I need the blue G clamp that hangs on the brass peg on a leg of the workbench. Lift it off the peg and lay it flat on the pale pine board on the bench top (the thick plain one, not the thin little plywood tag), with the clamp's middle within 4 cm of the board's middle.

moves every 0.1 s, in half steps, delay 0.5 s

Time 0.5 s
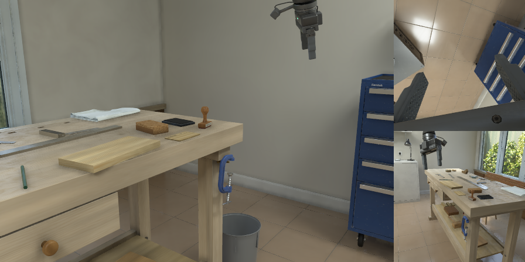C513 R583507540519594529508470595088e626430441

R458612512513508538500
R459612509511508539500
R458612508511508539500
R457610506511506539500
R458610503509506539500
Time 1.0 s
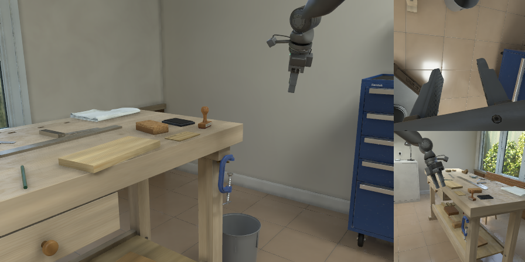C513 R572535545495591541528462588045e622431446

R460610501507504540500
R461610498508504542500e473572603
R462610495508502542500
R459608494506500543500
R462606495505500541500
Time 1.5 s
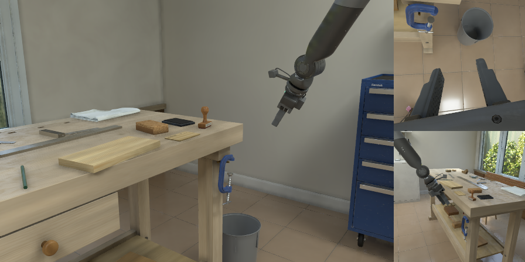C513 R562564547469581551546466582046e614438460

R463602493505500541500
R462598491508498542500
R462594491508498542500
R462588491508496542500e502650578
R462580491507496540500e508650565
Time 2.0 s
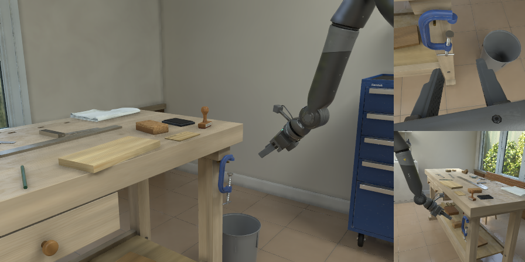C513 R552591547445562556558481579046e607457485

R463570493508496542500
R461562494509496541500
R461550498511496541500
R460538502513496538500
R462524506514498535500
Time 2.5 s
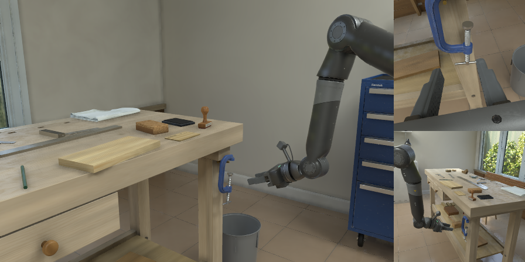C513 R542615544426536558561498579046e604491508

R465512509512498532500
R470502512510500526500
R476494511508500521500
R484494508507500512500
hold
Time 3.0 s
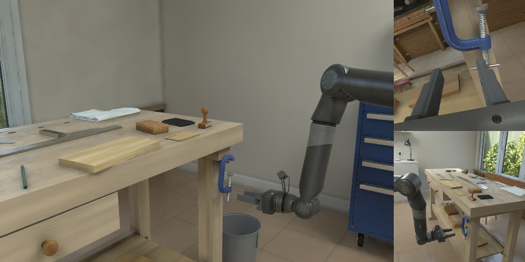C513 R532628544418503557557512582046e605526517

hold
hold
R492484507505502509500
R482466515511504517500
R473452523516506526500
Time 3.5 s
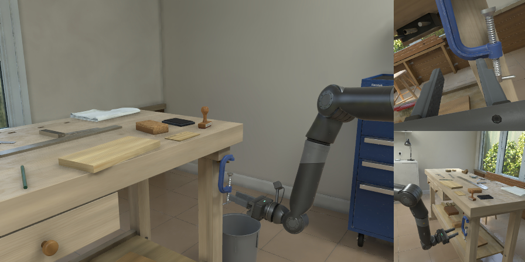C513 R526629546419483556554516583046e603541516

R470446527520506531500
R469452525517506528500
R472466522512504519500
R475478518506502510500
R480488516
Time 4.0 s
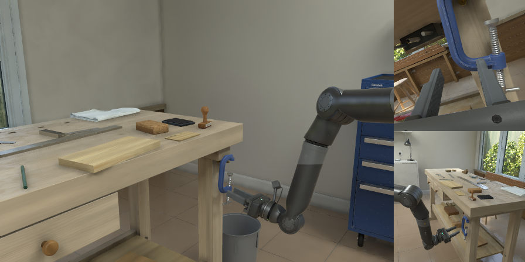C513 R524625548421477556554515583046e602543515

R488494509
hold
R500498500
R500498500500500500460
R500500500500500500460
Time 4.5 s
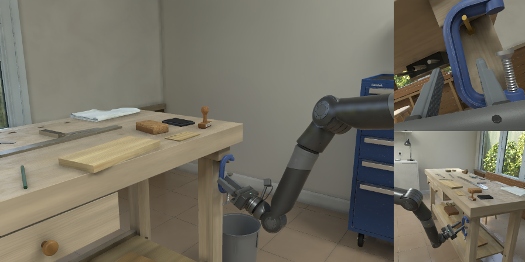C513 R516615554430455555554516583046e599550513

R500500500500500500460
hold
R500498500500500500462
hold
R500500500
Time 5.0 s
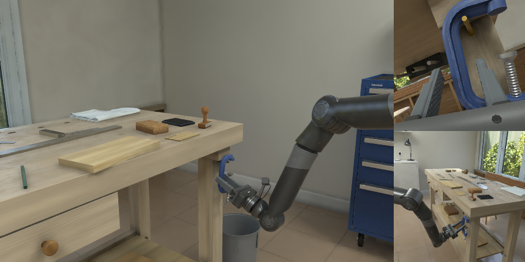C513 R516614555430455555554516583046e598549513

hold
hold
hold
R502492499
R505486496
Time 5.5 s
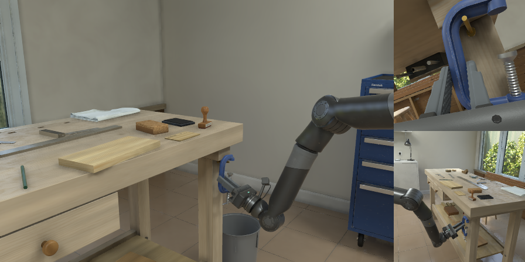C513 R516614555430455555554516583022e598549513

R515476490
R526474479
R539472468504500499500e523466515
R545474455502500495500
R536460443501498485500
R520448430501498474500
R501438425502496465500
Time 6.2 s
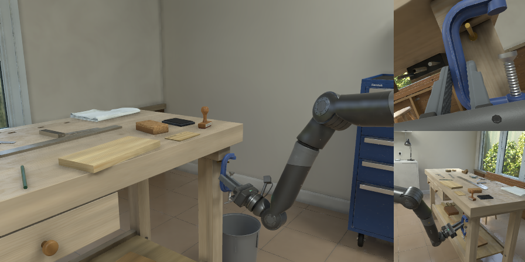C513 R518612553430455555554517582022e599547514

R489436423503494463500
R481432422505492462500
R474430420507492463500
R467428419510490464500
R461428421510490464500e478376442
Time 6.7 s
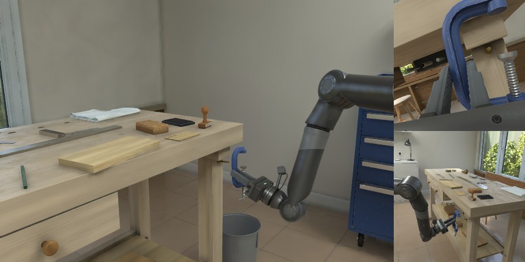C513 R526603539424466555556509582022e603531516

R456428420510490464500e483378434
R453428422510488466500
R450430425512488465500
R447432428512488465500
R441434431513486467500
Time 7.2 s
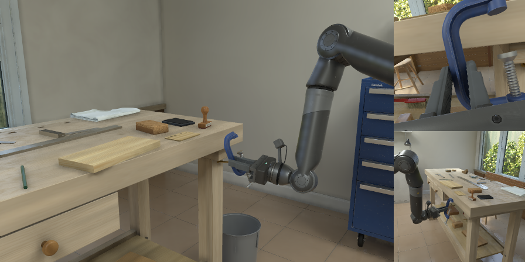C513 R521586520413491549550488586022e597498508

R435438433513486467500
R433442438512486465500
R433446442510486466500
R434452450510484466500
R433458455509484467500
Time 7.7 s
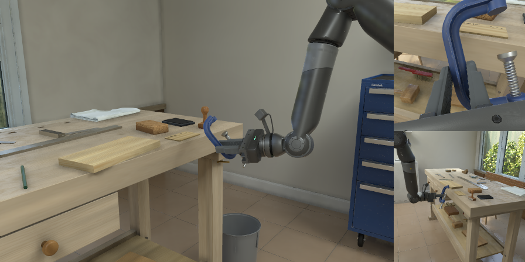C513 R508569500410515540534467588022e594468488

R434464461506484466500
R435470465504482466500
R438474468502480467500
R440480472500480468500
R444484477499480468500
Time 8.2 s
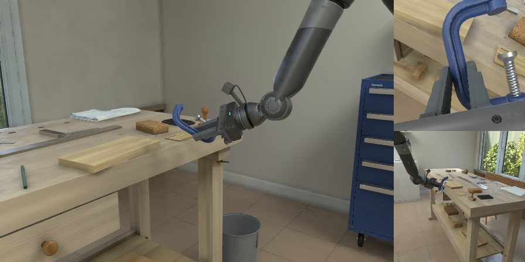C513 R491556485413540530509452588022e594448463

R445488478497478469500
R447492484495478470500
R447496484494476472500e459536522
R449500485492476473500e454544526
R452502486490476474500
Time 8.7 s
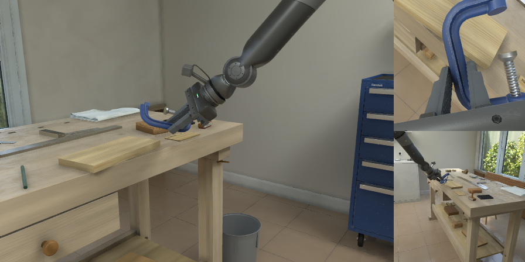C513 R474550477425564517479453586022e592444452

R453506490488476475500
R454508492487476477500
R454512492483476479500
R455516494481476479500
R457522495483478483500
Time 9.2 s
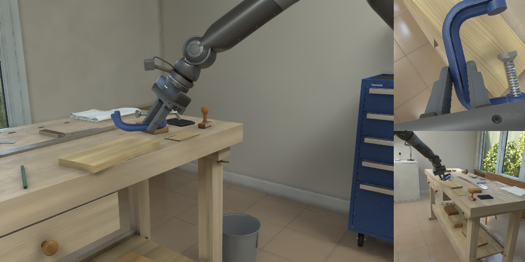C513 R462550472441581500453466582022e582452456

R460524496486482486500
R468522495491488493500
R480518497
R491506499500500500500
R496500501500500500500
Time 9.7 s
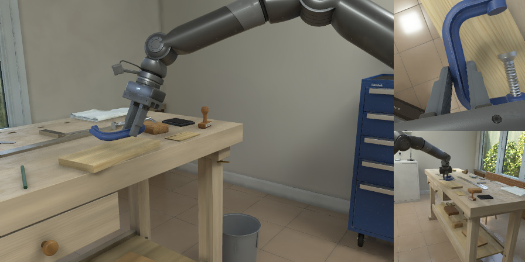C513 R450553470463590477431490572022e567472465

R499496503
R500496500501500502500
hold
R501496502
hold
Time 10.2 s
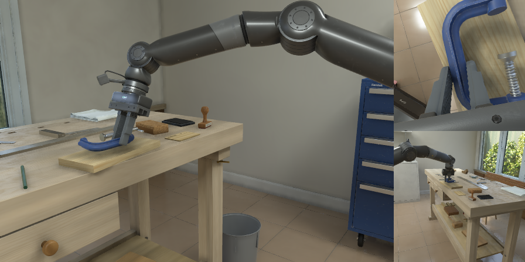C513 R443559469473590467424501565022e556489465

hold
hold
R499494503
hold
hold
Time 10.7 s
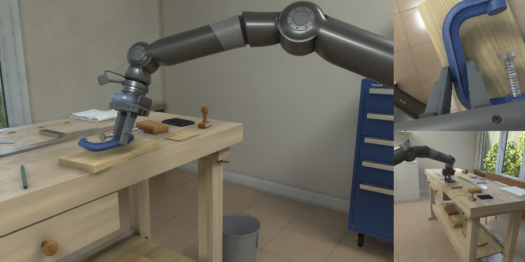C513 R443559469472590467424500565022e556489465

hold
R500498500
R500502500
R500506500
R500508500
R500508500
R501510502
R501510502
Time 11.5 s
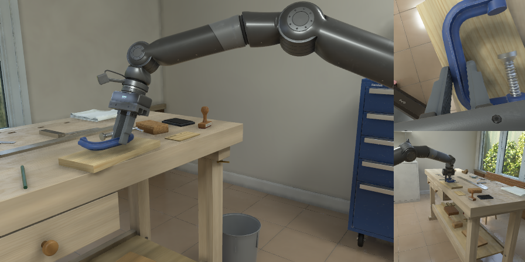C513 R443559469472590467424500565022e556489465

R501508502
R500508500
R500508500
R500512500
R500496500
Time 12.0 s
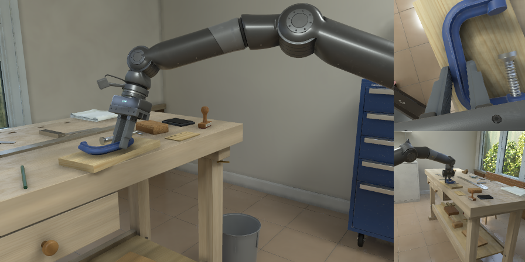C513 R443562469472590467424500565022e556490466

hold
hold
hold
hold
hold
